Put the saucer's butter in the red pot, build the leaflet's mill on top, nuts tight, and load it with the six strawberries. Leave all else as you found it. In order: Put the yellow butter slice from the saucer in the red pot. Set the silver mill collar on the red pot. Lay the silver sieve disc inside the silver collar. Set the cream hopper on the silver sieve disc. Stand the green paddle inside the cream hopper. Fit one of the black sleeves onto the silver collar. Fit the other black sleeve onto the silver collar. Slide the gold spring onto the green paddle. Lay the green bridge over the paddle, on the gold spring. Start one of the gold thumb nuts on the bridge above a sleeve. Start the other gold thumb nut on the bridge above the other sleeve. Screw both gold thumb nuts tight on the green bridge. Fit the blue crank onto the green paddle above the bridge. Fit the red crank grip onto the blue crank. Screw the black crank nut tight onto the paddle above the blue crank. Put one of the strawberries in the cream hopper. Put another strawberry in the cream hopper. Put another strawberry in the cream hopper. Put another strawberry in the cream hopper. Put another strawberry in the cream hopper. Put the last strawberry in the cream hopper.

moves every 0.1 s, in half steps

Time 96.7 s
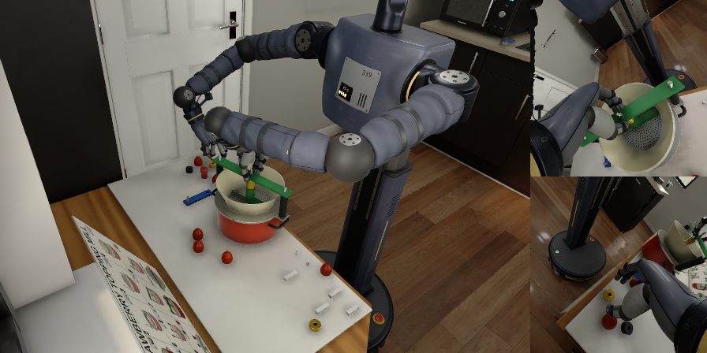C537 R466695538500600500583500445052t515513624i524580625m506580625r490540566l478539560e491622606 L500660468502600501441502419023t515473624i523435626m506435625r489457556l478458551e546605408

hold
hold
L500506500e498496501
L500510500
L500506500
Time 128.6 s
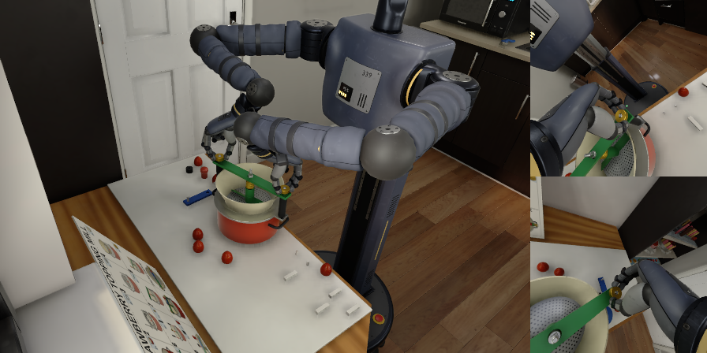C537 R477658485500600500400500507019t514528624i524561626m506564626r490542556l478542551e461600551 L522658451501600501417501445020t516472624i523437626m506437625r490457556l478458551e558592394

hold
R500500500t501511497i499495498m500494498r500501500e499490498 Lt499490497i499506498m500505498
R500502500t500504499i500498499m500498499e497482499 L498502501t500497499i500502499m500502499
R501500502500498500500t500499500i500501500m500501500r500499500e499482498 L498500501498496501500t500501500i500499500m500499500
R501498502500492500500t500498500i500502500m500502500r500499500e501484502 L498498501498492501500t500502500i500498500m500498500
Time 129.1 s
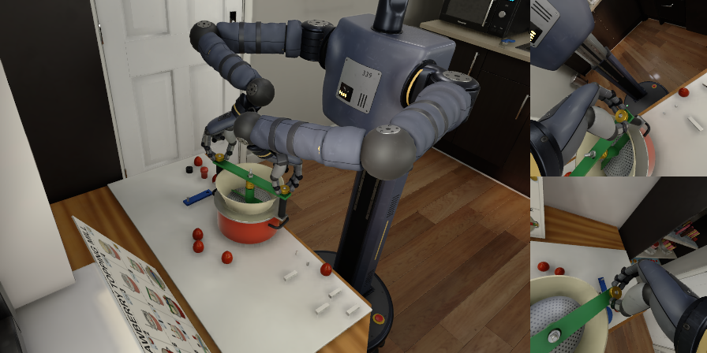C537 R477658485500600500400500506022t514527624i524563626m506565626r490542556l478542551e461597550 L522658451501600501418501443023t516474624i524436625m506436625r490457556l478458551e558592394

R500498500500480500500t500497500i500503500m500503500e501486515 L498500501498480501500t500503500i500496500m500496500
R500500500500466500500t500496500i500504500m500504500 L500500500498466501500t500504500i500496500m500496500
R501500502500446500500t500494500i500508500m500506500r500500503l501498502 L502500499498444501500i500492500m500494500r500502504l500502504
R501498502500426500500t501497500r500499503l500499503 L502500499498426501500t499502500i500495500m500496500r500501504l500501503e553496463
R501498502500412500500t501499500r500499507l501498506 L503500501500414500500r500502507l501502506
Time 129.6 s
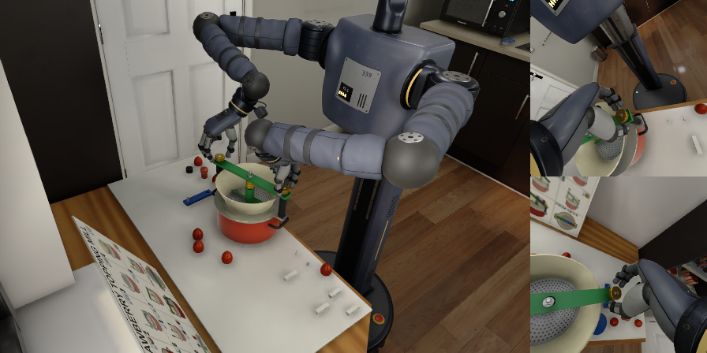C537 R477658485500600501409500458035t515521624i524571626m506571626r490541559l478541553e462593562 L522658451500600499453500411034t515477624i524428625m506429625r490458559l478459554e566592388

R500498500499406498500l500499504 L501500502501406502500r500500504e572484461
R501500502499404498500 L502500499501404502500r500500504l500500503
R501500502498406501500r500500502l500500502 L502500499501406502500r500500502l500500502e566468475
R500500500498416501500r500500502 L502500499500416500500r500500502l500500502
R497498499499426498500r500500502 L500498500500426500500e530446497
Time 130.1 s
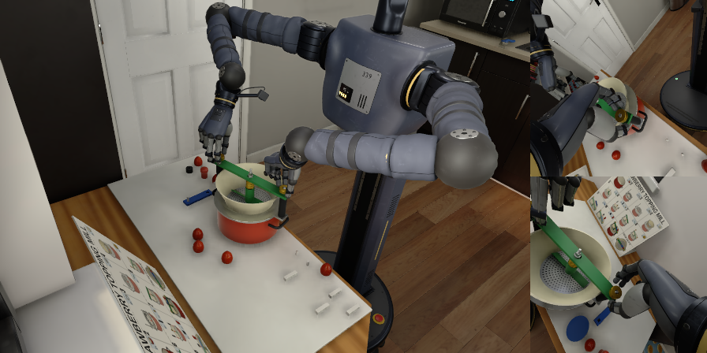C537 R477658485500600501470501405035t515522624i524572626m506572626r490541565l478540558e469591584 L522658451500600499535499406034t515478624i524428625m506429625r490459565l478460559e584585381

R497498499499434498500l500500501 L498500501501434502500r500501501e514430507
R498500501497444499500r500500501 L498500501501444502500r500501501
R498500501498454501500 L500498500500454500500e491432522
R498500501500458500500l501500501 L501498502500458500500
R500500500500460500500 L501500502500460500500
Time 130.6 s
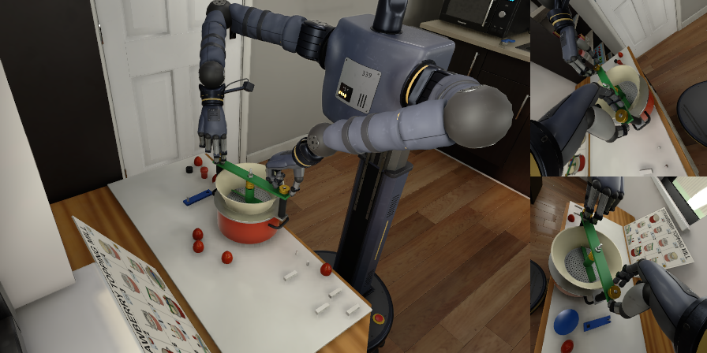C537 R477658485500600500517500401035t515522624i524572626m506572626r490541566l479539559e469589585 L522658452500600499574500432034t515478624i524428625m506429625r490460566l478460559e584568384

R502500499500452500500 L500502500502452499500
R502500499500438500500e488528479 L501500497500438500500
R501500497500428500500 L498498496500428500500
R500502500500418500500 L496498500499416503500e471556499
R500500500500408500500 L496500502499408503500
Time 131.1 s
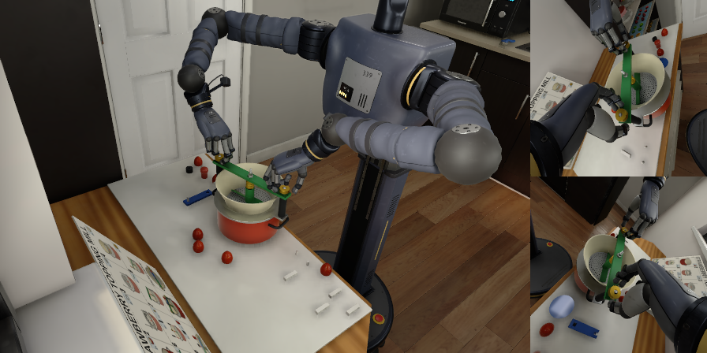C537 R477658485500600500573500431035t515522624i524572626m506572626r490541566l479540560e466594577 L522658451500600500600500491034t515478624i524428625m506429625r490460566l478460559e584582381

R500500500500404500500 L496498502501404502500e421538529
R500500500500404500500 L498500501500404500500
R500500500500408500500e485504417 L500500500499408498500e405528552
R500500500501414502500 L500500500499414498500
R500500500501434502500 L501500502497434499500e434506547
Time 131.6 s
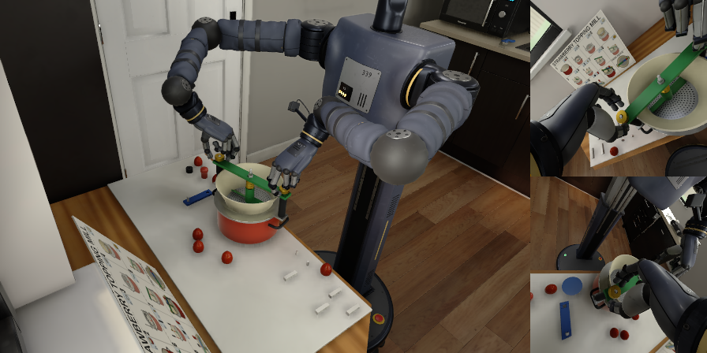C537 R477658485500600500600500509035t515522624i524572626m506572626r490541566l479540560e461596556 L521658452500600501574500568034t515478624i524428625m506429625r490460566l478460559e563592391

R500500500500454500500 L503502501497454499500e453484536
R501498502500476500500 L502500499497476499500
L501500502499492498500
hold
hold
hold
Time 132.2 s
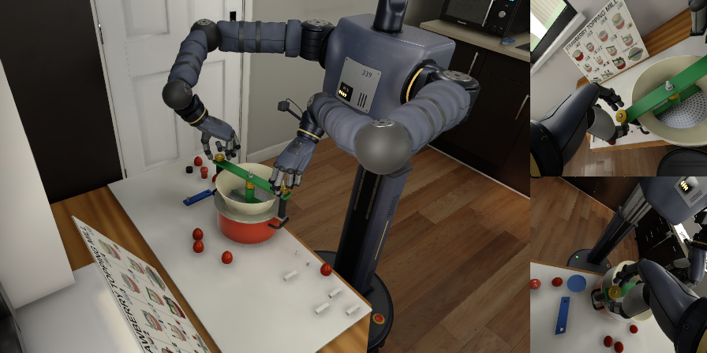C537 R477658485500600500597500524035t515522624i524572626m506572626r490541566l479540560e461596551 L522658452500600500562500578034t515478624i524428625m506429625r490460566l478460559e556590396

Le502512499
R500500500 Le506530493
Re500494496 Le508542494
R500500500500498500500t500505500i500494500m500494499 L500500500500498500500t500496500i500505500m500505500e506538495
R500500500500496500500 L500500500501494502500e504530498
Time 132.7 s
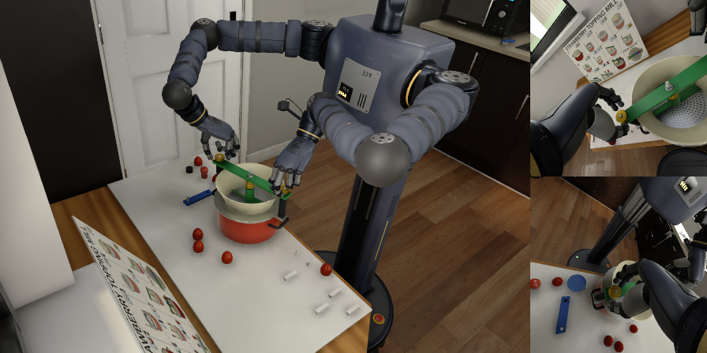C537 R477657485500600500597500524033t515523624i524571626m506571626r490541566l479540560e461595551 L522658452500600500562500579033t515477624i524429625m506430625r490460566l478460559e558597395

R502502504t500505500i500494500m500494500 L503502501i500505500m500505500e501520502
R502500504500502500500t500504500i499494500m500495500 L501500502500502500500t500497500i500505500m500505500e502506499
Rt500504500i500494500m500495500 L501500502500506500500t500497500i500505500m500505500e504502498
Rt500499500i500494500m500499500 Li500505500m500500499
Rt500504499i500498499m500498499 Lt500501500i500506500m500499499
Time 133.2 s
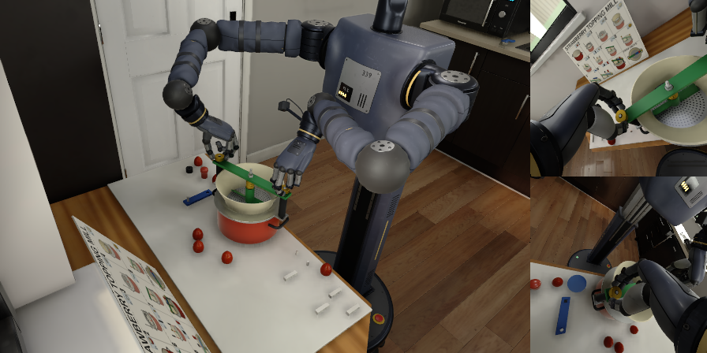C537 R477658485500600500597500524022t515526625i524562626m506564626r490541566l479540560e461595551 L522658452500600500562500578022t515473624i524437626m506435626r490460566l478460559e558600395

Rt501510497i499496498m500496498r500500498l500500498 Lt500498500i499502500m500503499
R500500500500508500500t501515496i498495497m500494497r500500497 L500500500500506500500t500492498i499504498m500507498r500500498l501500499
R500500500500518500500t501511497i499496498m500495498l501500497 L500500500500518500500i499503498m500506499r500500497l501500497
R501500502500534500500i499495499r500500497 L501500502500534500500t500493498m500504499
R501498502500554500500t502510498m499494498r500500497l501500498 L501500502500552500500t500492498r500500497
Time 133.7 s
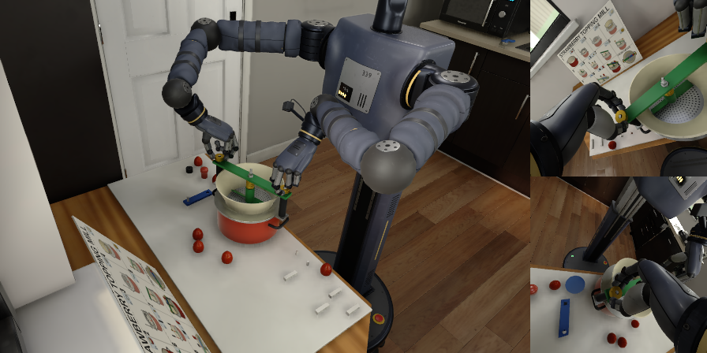C537 R477658485500600500599500510020t514528624i524562625m507564625r490540563l479540557e461596555 L522658452500600500572500569020t515472624i524438625m506436625r490460563l479460557e561599392

R500500500500570500500t502511498i499494499l500500498e507498561 L500500500500570500500t500491498i499504499m500505499r500500497l500500498e562468459
R500500500500582500500t502513497i499494498m500493498r500500497l500500498 L502500499500582500500l500500498
R500500500500588500500t502514497i499493498l500500498 L502500499500588500500t500489497m500505498r500500497l500500498
R500500500500590500500t502514496m500492497r500500497l500500498e522490578 L502502499500590500500t500488497i499505499m499506498l500499498e587464463
R501500502498590501500l500501498 L502502499502590499500t500487496i499506498m499507497r500499497l500499498
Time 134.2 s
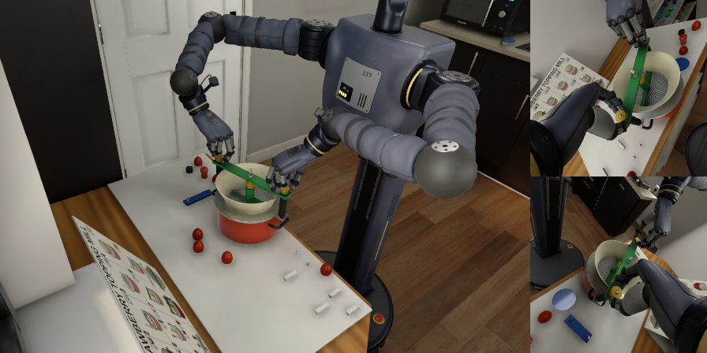C537 R477658485500600501579500439019t515529624i524562625m507564625r491540559l479540554e464595573 L522658452500600499600500501020t516472624i523438625m506437625r490460559l479460554e581590381

R499500503498590501500r499501498l500501498 L502502499501590497500l500499498
R498500501500582500500 L502502499502582499500l500499498
R498500501500566500500 L499502498502566499500t500488497r499499499
R498500501500556500500r500501499l500501499e511486523 L499502498502556499500e489444514
R498500501501552502500 L499502498500552500500
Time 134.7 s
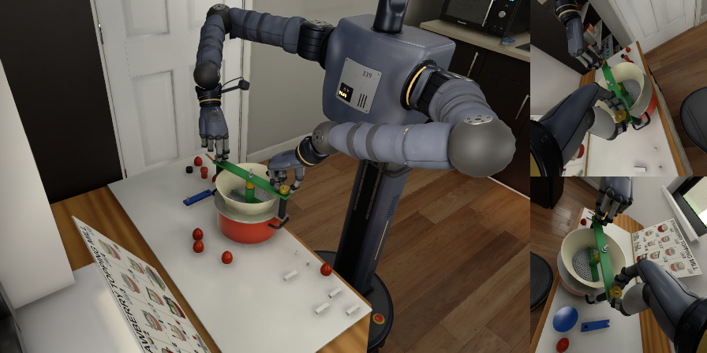C537 R477658485501600500522500402019t515529624i524562626m506564625r490541557l478541552e469592585 L522658452500600500577500436019t516471624i523438625m506437625r490459557l478459551e587576381

R498500501501552502500 L499500498500550500500t499488497r500499499e491500504
R498500501500552500500i498492497r500502499 L499502498499550498500e503550488
R498500501500552500500 L500502500502552499500e504574485
R498500501501558502500 L500500500500560500500e492578493
R499500503501570502500 L500500500500572500500
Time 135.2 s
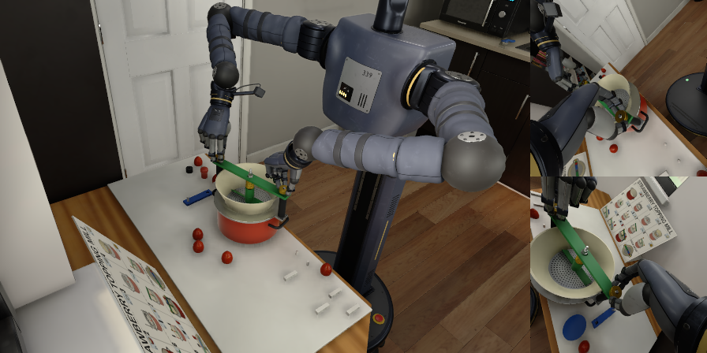C537 R477658485500600501473501404019t516529624i524563625m506564625r490543556l478542551e469592586 L522658452500600500537500407019t515472624i523439625m506437625r490458556l478458551e586587380

R498500501500582500500 L499502503500582500500
R498500501500588500500 L499500503500588500500
R498498501498590501500 L498500501500590500500e432516530
R498498501498592501500 L498500501500590500500
R498498501500588500500 L496500502500586500500
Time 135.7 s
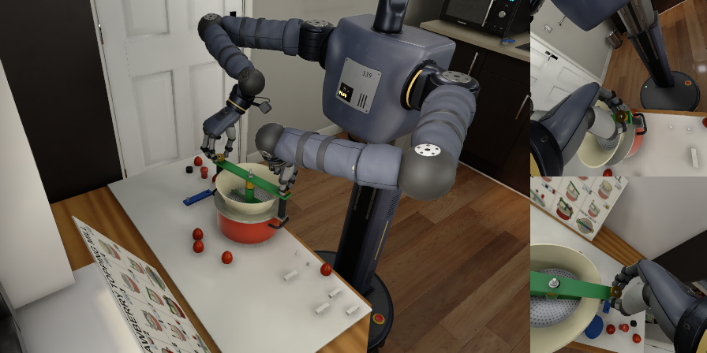C537 R477658485500600500412500453019t516529624i524563625m506564625r490543556l478542551e463597569 L522658451500600501459501409019t515472624i523439625m506437625r490458556l478458551e571595386

R498498501502578499500 L497500504497578499500e437498539
R499498503500566500500e493514426 L499500503498566501500
R500498504501548502500 L497500504498548501500t498486496i500504499r500499500
R502498504503530501500e495492467 L497500504498530501500
R501498502 L499500503498514501500
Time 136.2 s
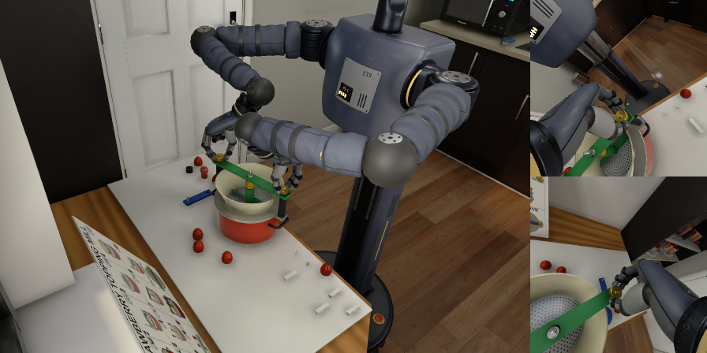C537 R477658485500600500400500505019t516529624i524562625m506564625r490543556l478542551e461600552 L522658452501600501418501442019t516472624i524439625m506437625r490457556l478458551e559595394

Rt500513496 L499500503
R502498504500500500500
hold
hold
R501500502t500508498i499496499m500495498e499492498 L499502503t498492498i499503499m500504498
Rt500501500i500499500m500499500e499488498 Lt500499500i500501500m500501500
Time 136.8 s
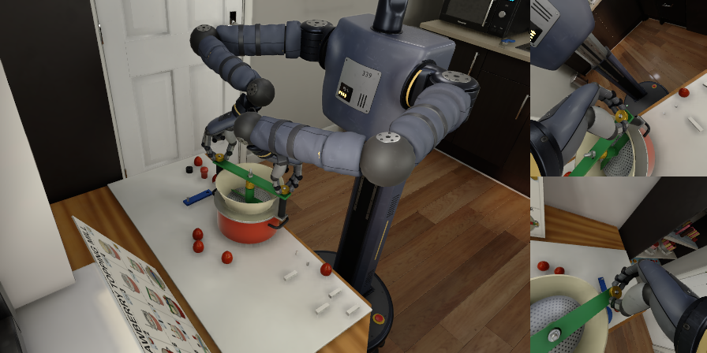C537 R477658485500600500400500506019t515528624i524562625m506564625r490543556l478542551e461599551 L522658452501600501417501444019t516472624i524438625m506437625r490457556l478458551e559595394

R501500502500498500500t500499500i500501500m500501500e498484501 L499500503498496501500t500501500i500499500m500499500
R501498502500492500500t500498500i500502500m500503500e499480503 L499500503498492501500t500502500i500497500m500497500
R501498502500480500500t500497500i500504500m500504500e498480519 L499500503498480501500t499503500i500496500m500496500
R499498503500466500500t500494500i500507500m500506500r500499501l500499501 L498500501498466501500t499505500i500492500m500494500r500501501l500501501
R499498503499446498500t500495500r500499502 L500498500499444503500t499505500m500495500r500502504l500501504
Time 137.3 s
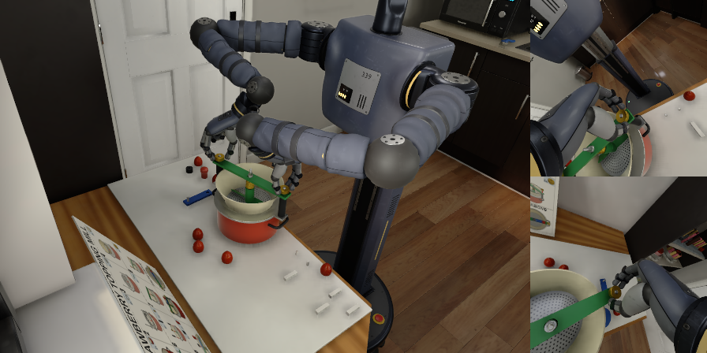C537 R477658485500600501400500492028t515524624i524567626m506568626r490543556l478542551e461595555 L522658452501600500426500432028t516476624i524434625m506432625r490457556l478459551e561596392

R502500499499426498500t500498500r500498506l501498505 L502500499501426502500t499502500r500501503l500501503e559496461
R502500499500412500500r500499504l501499504 L502500499500414500500r500501507l501501506
R500498500498406501500r500499507 L502500499500406500500r500501505e572488461
R501500502498404501500r500499505l501499503 L503500501501404502500r500501505
R499500503500406500500 L500500500501406502500l500500502
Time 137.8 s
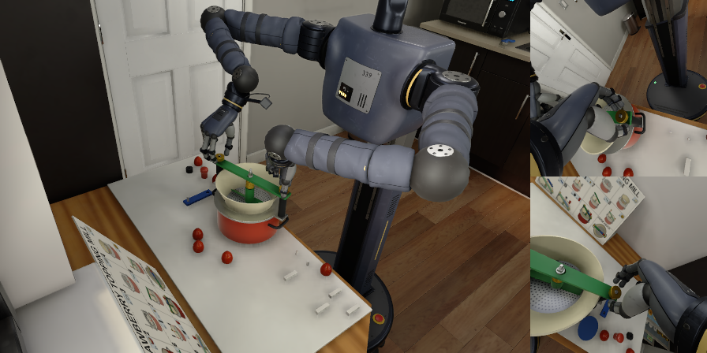C537 R477658485500600501437501423034t515522624i524571626m506571626r490541564l479540556e466592579 L522658452500600500498500400034t515478624i524429625m506429625r490460564l479460558e579593382

R498500501499414498500l500499503 L500500500500416500500r500500502e553464481
R499498498499424498500r500500501 L500498500500426500500e535444490
R499500498497432499500 L500500500500432500500
R498500501497440499500 L500500500500438500500e511448504
R498500501500444500500 L500500500500442500500
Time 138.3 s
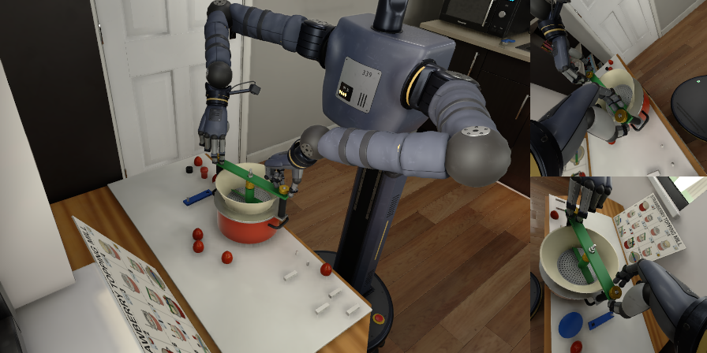C537 R477658485500600500501500400034t515522624i524571626m506571626r490540566l479539559e470589586 L522658452500600499562499422034t515478624i524429625m506429625r490460566l478460559e588581380

R500498500500444500500 L501498502500444500500
R499498498500438500500e490520483 L501500502500440500500
R500500500500430500500 L499500498501432502500
R502502499500424500500 L496498497501424502500
R502500499500416500500 L497498499501414502500e460544510
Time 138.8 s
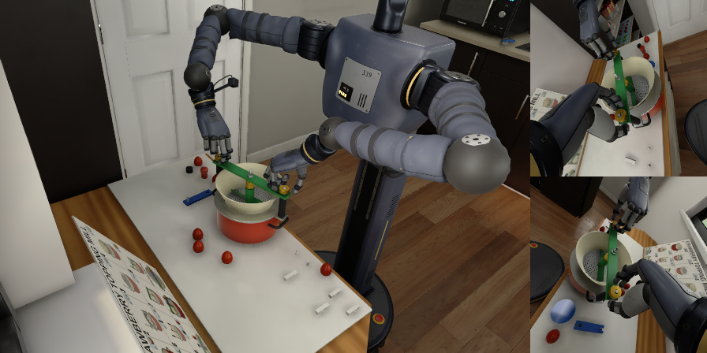C537 R477658485500600500558501418034t515522624i524571626m506571626r490540566l479539559e467593580 L522658452501600500595499470034t515478624i524429625m506429625r490460566l478460559e588587379

R500500500500408500500 L496500502498406501500
R498500501500404500500 L496500502498404501500
R498500501500404500500 L498500501500404500500e404532546
R500500500500408500500 L500500500500408500500
R502500499500418500500 L500498500498418501500e416514556
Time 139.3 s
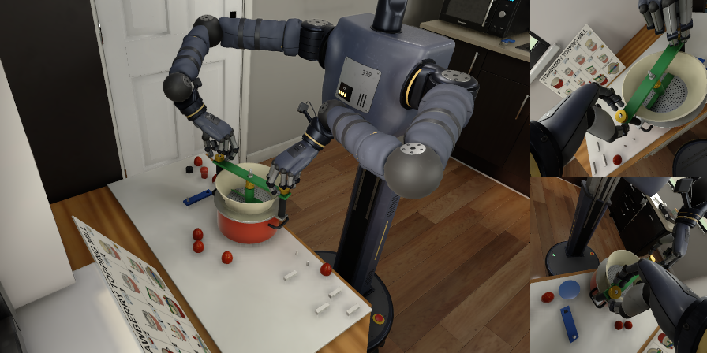C537 R477658485500600500600500492034t515522624i524571626m506571626r490540566l479539559e461596560 L522658452500600501584500554034t515478624i524429625m506429625r490460566l478460559e567597388

R502500499500438500500 L501500502497438499500e432488548
R500500500501460502500 L500500500497458499500e455478535
R501500502503480501500 L500500500499478498500
hold
R502500499500500500500
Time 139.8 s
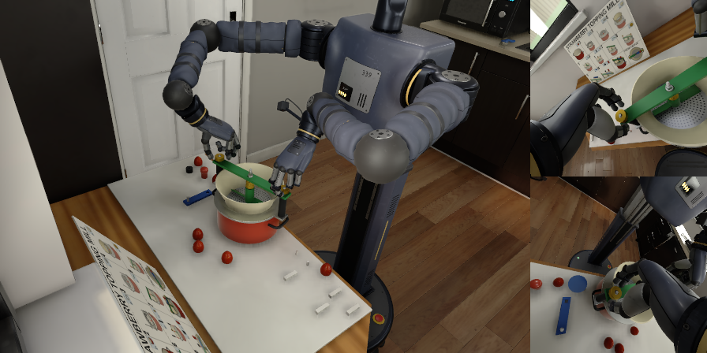C537 R477658485500600500597500525034t515522624i524571626m506571626r490540566l479539559e461596551 L522658452500600500561500579034t515478624i524429625m506429625r490460566l478460559e557595395

hold
Rt500505500i500494500m500494500 Lt500495500i499505500m501505500
R498500501500496500500 L501500502500498500500e494492507
Ri500494500m500494500 L501500502500496500500i500505500m500505500e492482506
R500502500500500500500t499504500i500494500m500494500 Lt500496500i500505500m500505500e493478508
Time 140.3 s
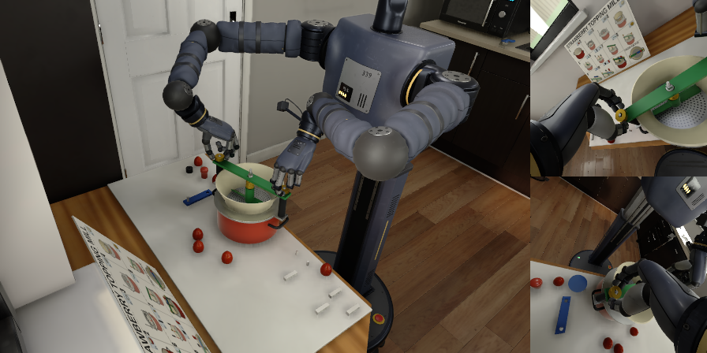C537 R477658485500600500596500527024t516527624i524566626m506566626r490540566l479539559e461596551 L522658452500600500560500580025t515474624i524433625m507433625r490460566l478460559e556593396

R500502500500504500500t499504500i500494500m500494500 L502500499500504500500t500496500i500505500m499500500
Rt500501499i500498499m500499499 Lt500496500i500503500m500499500
R500500500t501506498i499497498m500497498r500500499l500501500 Lt500497499i500502499m500502499e499490503
Rt502512497i499495498m500495497r500500497l501501498 L500502500t500492498i499505498m500506498r500500497l501500498
R500500500500502500500t502515496i499493498m500493497 L500502500499502498500t500494498m500505498
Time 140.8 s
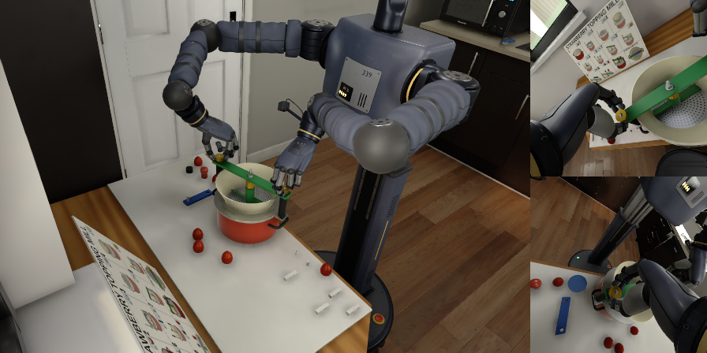C537 R477658485500600500597500525021t515528624i524564625m507564625r490540565l479539558e461596551 L522658452500600500561500579022t515472624i524436625m506435625r490460566l479460559e556590396

R500500500500514500500r500500497l501501497 L500500500500512500500i499504499m500503499r500500497l501500497
R501500502500528500500i498492498r500500497 L500500500500528500500t501493498r500500497
R501498502500546500500l500500498e503498539 L502500499500548500500t501491498i499505499m500503499r500500497l500500498
R501498502500564500500r500500497l500500498 L503500501500564500500r500500497l500500498e556490460
R501500502500578500500 L501500502500576500500t500490498i499506499m500504499r500500497l500500498
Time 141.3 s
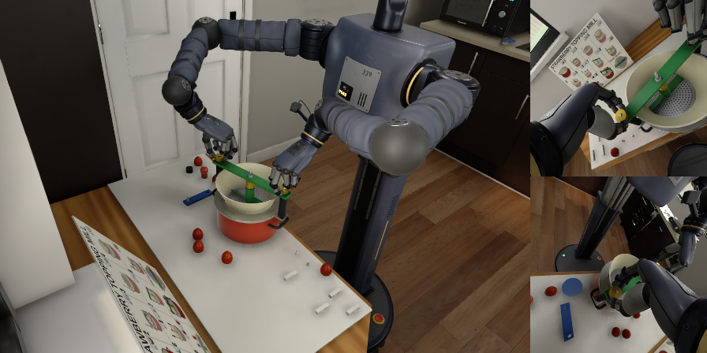C537 R477658485500600500600500492020t515528624i524563625m507564625r490540561l479540555e461596559 L522658452500600500584500554021t516471624i524436625m506436625r490460561l479460555e563588391

R500500500500586500500r500500497l500501498e515494577 L500500500500586500500t500489497i499507498m500505499l500499498
R500500500498590501500 L502500499500590500500t501487497m500506499r500499497l500499498
R501500502498592501500m499493498r500501498l500501498 L502500499502592499500t501487496i499507498m500506498l500499498
R499500503500592500500e525486570 L503502501502592499500l500499498e565456482
R498500501500586500500 L503502501502586499500r499499499
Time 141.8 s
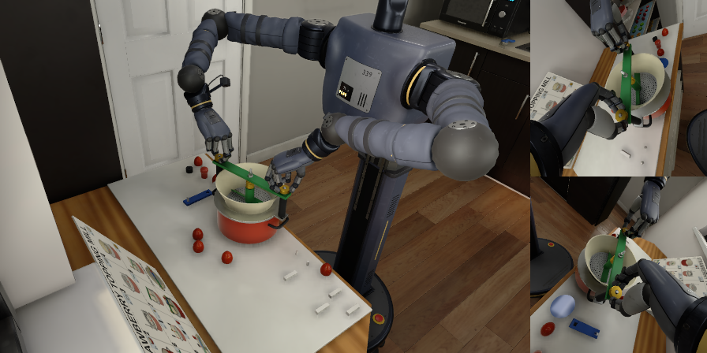C537 R477658485500600501561501421020t515529624i523564626m506563625r491541558l478541552e466594579 L522658452500600499597500474020t515471624i524436625m506436625r490459557l478459552e584580381

R499498503498564501500t503513497r499501499l500501499 L500500500502564499500
R499500503498542501500 L498500501502540499500
R498500501500532500500 L500500500500532500500i499508498r500499499
R499500503500530500500r500501499 L501502502500530500500
R499500503501530502500 L503502501499530498500
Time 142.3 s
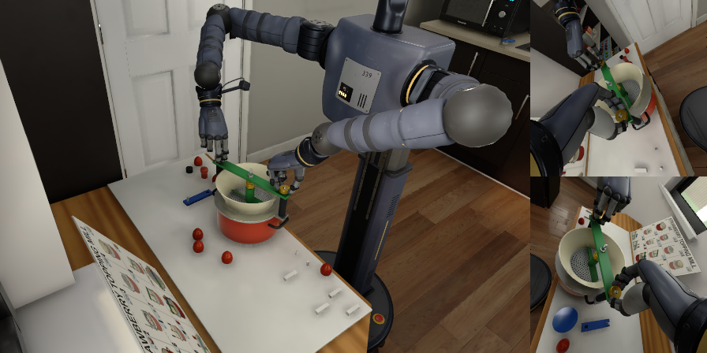C537 R477658485500600500522500402020t516529624i524564626m506563626r490542556l478542551e469592586 L522658452500600500577500436020t515471624i524436625m506436625r490458556l478458551e583566385

R501500502501530502500 L500500500499530498500e473448533
R499500503500532500500 L497500499500530500500
R498500501500532500500 L498500501500532500500
R500500500501532502500 L502500499500534500500
R500500500500534500500t500513496 L502500499500534500500e517578470
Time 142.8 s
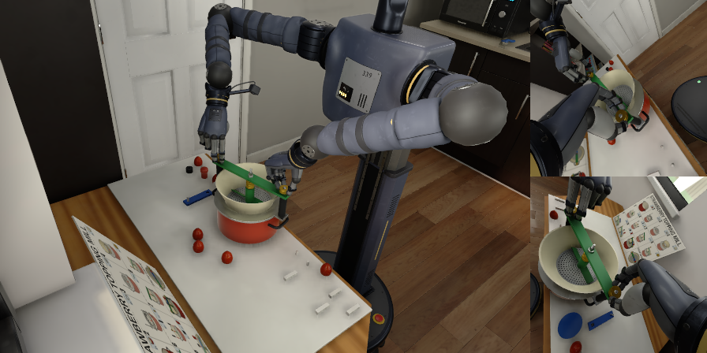C537 R477658485500600500492500400020t517529624i524564626m506563625r490542556l478542551e470593587 L522658452500600500555500417020t515472624i524437625m506437625r490458556l478458551e583569384

R499500503500534500500 L501500502500534500500e511574477
R499500503502546499500 L501502502500546500500e499576485
R501500502502566499500 L500500500500566500500
R500500500500580500500 L500500500500582500500
R498500501498588501500 L498500501500588500500e443532520
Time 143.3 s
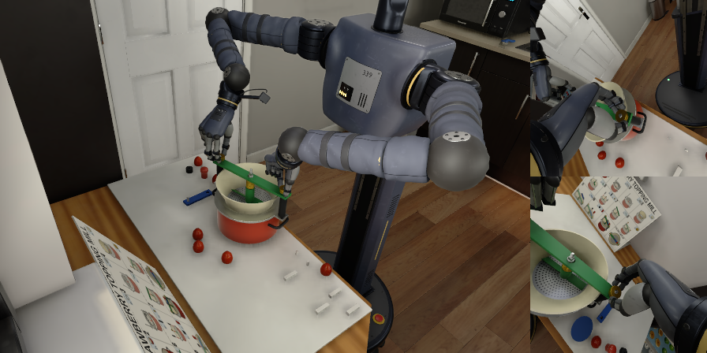C537 R477658485500600500444501417020t516529624i524564626m506563625r490542556l478542551e468595582 L522658452500600500506500400020t515472624i524437625m506437625r490458556l478458551e580588382

R498500501500592500500 L498500501500590500500
R500500500500592500500e471516401 L500500500500592500500e430512538
R500498500500588500500 L500500500497588499500
R501498502503578501500 L498500501497578499500
R500500500503564501500e491508425 L500500500498564501500e455498535
